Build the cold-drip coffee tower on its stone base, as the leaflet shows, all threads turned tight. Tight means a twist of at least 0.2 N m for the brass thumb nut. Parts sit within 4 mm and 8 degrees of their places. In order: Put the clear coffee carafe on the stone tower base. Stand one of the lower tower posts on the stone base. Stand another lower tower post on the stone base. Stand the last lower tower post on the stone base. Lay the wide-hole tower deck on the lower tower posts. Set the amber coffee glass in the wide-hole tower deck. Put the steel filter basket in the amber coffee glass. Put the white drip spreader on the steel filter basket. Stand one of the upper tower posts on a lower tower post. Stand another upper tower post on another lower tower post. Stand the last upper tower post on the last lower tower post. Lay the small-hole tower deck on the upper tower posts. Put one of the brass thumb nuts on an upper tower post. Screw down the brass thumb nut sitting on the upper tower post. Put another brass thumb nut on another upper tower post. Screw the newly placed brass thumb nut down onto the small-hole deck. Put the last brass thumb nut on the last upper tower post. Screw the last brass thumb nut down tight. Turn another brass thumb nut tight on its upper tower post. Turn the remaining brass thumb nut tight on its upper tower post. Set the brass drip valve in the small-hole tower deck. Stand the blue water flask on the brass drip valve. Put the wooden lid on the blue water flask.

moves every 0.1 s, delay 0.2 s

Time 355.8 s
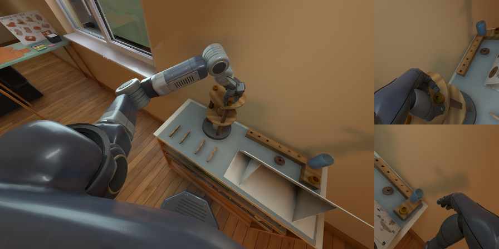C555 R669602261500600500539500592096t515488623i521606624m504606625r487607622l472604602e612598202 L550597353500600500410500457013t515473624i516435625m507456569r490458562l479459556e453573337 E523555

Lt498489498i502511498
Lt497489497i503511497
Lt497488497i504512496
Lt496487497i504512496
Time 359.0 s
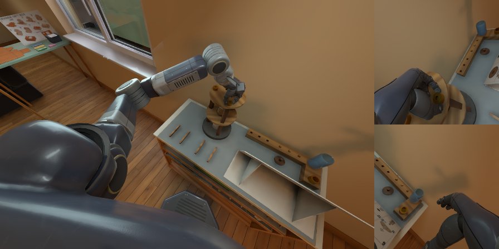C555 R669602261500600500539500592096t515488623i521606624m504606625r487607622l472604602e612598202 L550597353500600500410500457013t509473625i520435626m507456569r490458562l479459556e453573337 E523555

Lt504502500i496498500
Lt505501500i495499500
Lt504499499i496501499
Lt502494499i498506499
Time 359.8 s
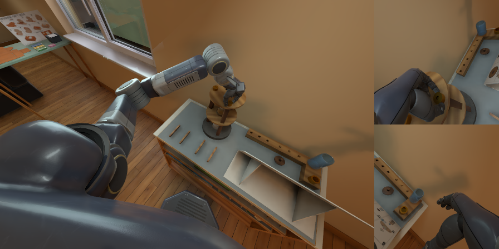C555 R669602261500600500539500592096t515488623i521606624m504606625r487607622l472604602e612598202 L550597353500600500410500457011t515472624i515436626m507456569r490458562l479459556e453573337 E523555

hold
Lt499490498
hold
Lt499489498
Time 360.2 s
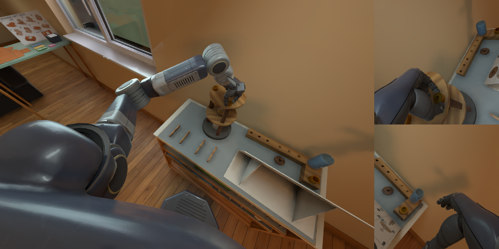C555 R669602261500600500539500592096t515488623i521606624m504606625r487607622l472604602e612598202 L550597353500600500410500457011t513472624i516437626m507456569r490458562l479459556e453573337 E523555

Li502510497
hold
hold
Lt502492498i501507498
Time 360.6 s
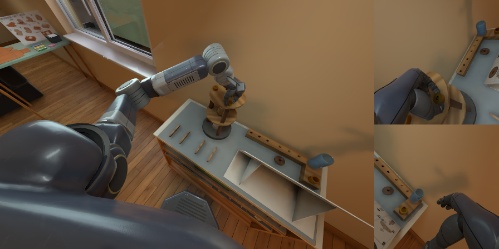C555 R669602261500600500539500592096t515488623i521606624m504606625r487607622l472604602e612598202 L550597353500600500410500457011t512472625i516437626m507456569r490458562l479459556e453573337 E523555

Lt502499499i501501499
Lt501504500i501496500
Lt500504500i500496500
Lt500503500
Lt501502500i498498500
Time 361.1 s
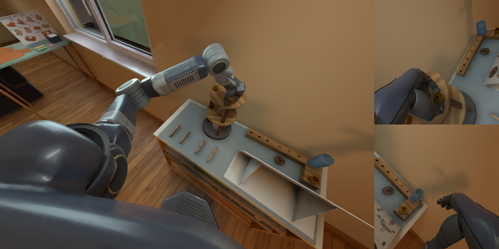C555 R669602261500600500539500592096t515488623i521606624m504606625r487607622l472604602e612598202 L550597353500600500410500457016t513475624i517433626m507456569r490458562l479459556e453573337 E523555

Lt502501500
Lt499500500i501500500
Lt500499500i500499500m500500502r500500501
Lt501499500i499499500r500502503l500500502
Lm499501505r500502504
Lt502504500i499496500m499500502r500501503
Lm500500502l500501501
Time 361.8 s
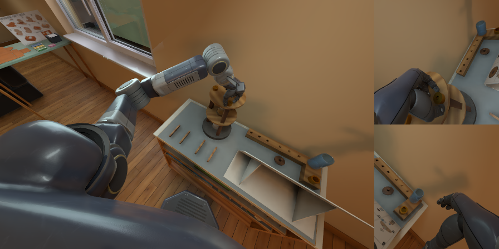C555 R669602261500600500539500592096t515488623i521606624m504606625r487607622l472604602e612598202 L550597353500600500410500457017t514476624i516431626m507456571r490460564l479459557e453573337 E523555

Lm500500501
Lt500501500l500501501
hold
hold
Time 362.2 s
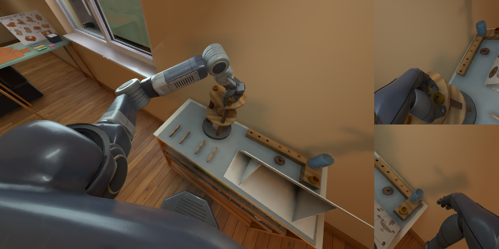C555 R669602261500600500539500592096t515488623i521606624m504606625r487607622l472604602e612598202 L550597353500600500410500457023t515479624i515427626m506456574r490460566l478460559e453573337 E523555

L499495499l500500501
L498486499
L498483499
L499490499e501491502
L499496500
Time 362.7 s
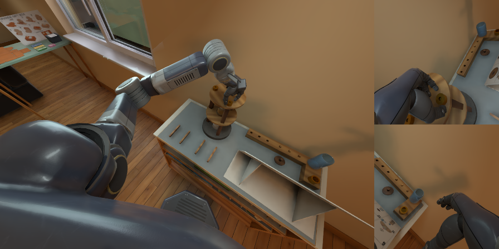C555 R669602261500600500539500592096t515488623i521606624m504606625r487607622l472604602e612598202 L550592353500600500410500457023t515479624i515427626m506456574r490460566l478460559e454571338 E523555

L498499500
hold
hold
hold
L498500499
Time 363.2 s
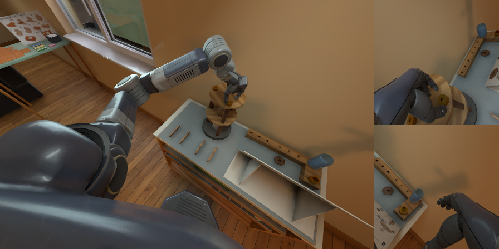C555 R669602261500600500539500592096t515488623i521606624m504606625r487607622l472604602e612598202 L550592353500600500410500457023t515479624i515427626m506456574r490460566l478460559e453570338 E523555

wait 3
Lt500502500i500496500m500500502
Lt500511502i501487502m499500516
Lt500523501i503477501m498483538
Lt500528499i507474499m498450547
Lt500522497i506481497m499444534
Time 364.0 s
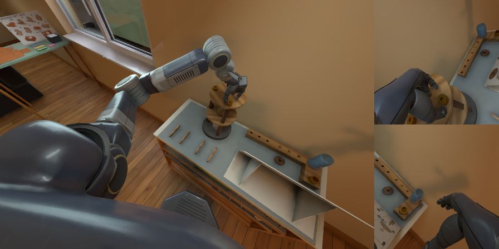C555 R669602261500600500539500592096t515488623i521606624m504606625r487607622l472604602e612598202 L550592353500600500410500457040t515490626i516414627m505456592r490460566l478460559e453570338 E523555

Li506489497m502459514
Li503496499m502477501
Lm502490499
hold
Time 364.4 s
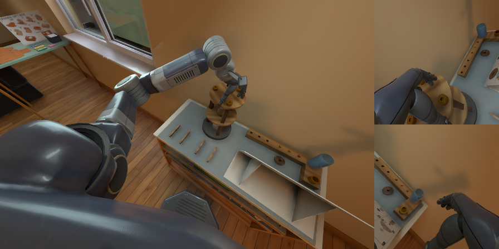C555 R669602261500600500539500592096t515488623i521606624m504606625r487607622l472604602e612598202 L550592353500600500410500457096t515511623i523397625m506400626r490460566l478460559e453570338 E523555

Lt500501500
Rr500499500
Ri501500500m501500500r500482501l500495503
Ri502500500r501452490l503467506
Rm502500500r502437461l507440489
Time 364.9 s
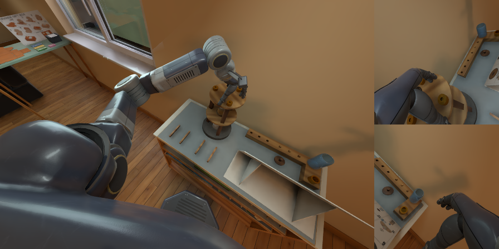C555 R669602261500600500539500592096t515488623i522605624m504606625r488596623l472601604e612598202 L550592353500600500410500457096t515512623i524394624m506394625r490460566l478460559e453570338 E523555

Ri502500500r502455449l507442460
Rr501481459l502469454
Rl501494468
Rr501500496l501501491
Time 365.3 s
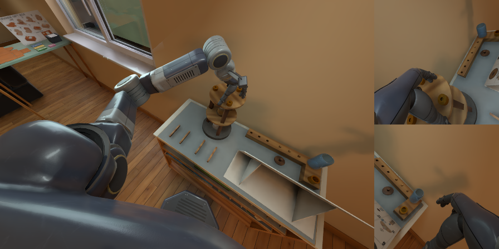C555 R669602261500600500539500592096t515488623i524605624m506606625r489540574l478537572e612598202 L550592353500600500410500457096t515512623i524394624m506394625r490460566l478460559e453570338 E523555

R498497500t500503501i500494501m500497500r501500495l501500496 L498499500t500495502i500503501m500503500
R497486501t500511501i500485501m500488500 L496498503497499498500t500487501i500511501m500512500
R494474503500499500500t500511501i500486501m500488500 L493496506493498497500t500487501i500513501m500512500
R483469511500495500500t500512500i500489500m500488500 L490496511489496495500t500488500i500512500m500512500
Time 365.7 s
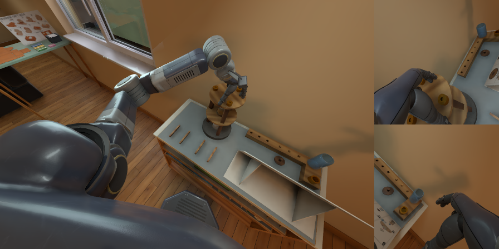C555 R669600262500600500539500592094t515491624i524598626m506602625r490540567l479539560e613597202 L549592353501600498410500457094t515507624i524399626m506398625r490460566l478460559e453570338 E523555

R471470521500491500500t500511500i500489500m500488500 L488497514487495493500t500489500i500510500m500512500
R462479528500489500500t500513500i500489500m500488500 L487498515486495492500t500488500i500511500m500512500
R458490532500488500500t500514500i500489500m500488500e504499511 L486499515486495491500t500488500i500511500m500512500
R457495532500487500500t500512500i500489500m500488500e504495504 L487499515486494491500t500500499i500501500m500503500
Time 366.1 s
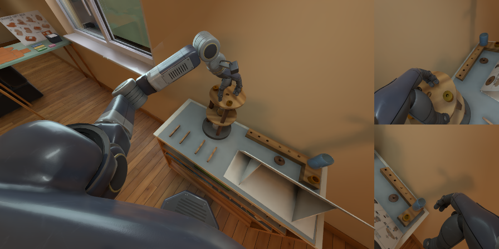C555 R655588272500600500525500597058t515509624i524581626m506584625r490540566l479539560e617592206 L545590359513596477413500450059t515490625i524416626m506416625r490460566l478460559e449575336 E523555

R457496532500487500500t500510500i500495500m500489500e505494506 L487498515486494491500t500496500i500501500m500502500r500500499l501500499
R456496532500488500500t500502500i500495500m500495500e505498515 L487498514486494491500t500499500i500503500m500503500r499500500l501501500
R456496532501488501500t500502500m500497500e505499521 L487499514486494491500t500496500m500505500r500500501
R456496532501487501500 L487500515486495491500t500497500i500505500r500500501
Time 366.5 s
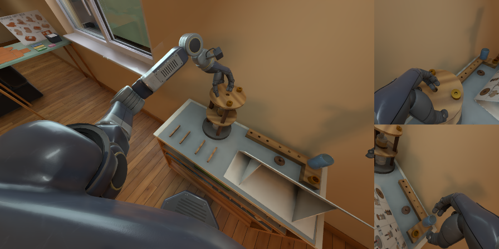C555 R639587285501600499509501600039t515519624i524574626m506573625r490540566l479539560e619591210 L541590364527588461418500443052t515486624i524419626m506420625r490460565l479461559e446581334 E523555

R457496533500487500500t501511498i499494498m500494498r500501498l500501499 L486500515487495490500t500495500i500502500r500499500
R457496533500487500500t500502500i500499500m500499500r499500500l500501500 L487499514488494490500t500499500i500502500
R457496532500487500500t500501500i500501500 L487499513487494490500t500499500
R457496531501487500500r500500501l500500501e504492530 L487499513487494489500
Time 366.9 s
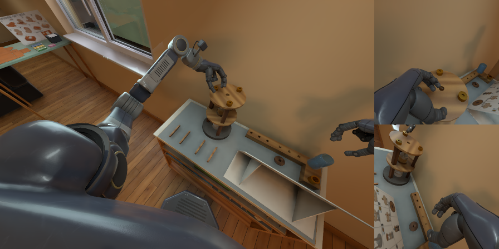C555 R617585301500600499486501599030t516524624i523569625m506570625r490540565l479540559e621590222 L536589371545571446424500435044t515482624i524423626m506424625r490459566l479461559e444586331 E523555

R457496532501488500500i500502500e503491531 L487500513488495489500
R457496532500488500500e501490535 L487500513489495488500
R457497532500487501500e498490537 L488500513488494488500
R457497532501487501500e495490537 L488500513488494488500
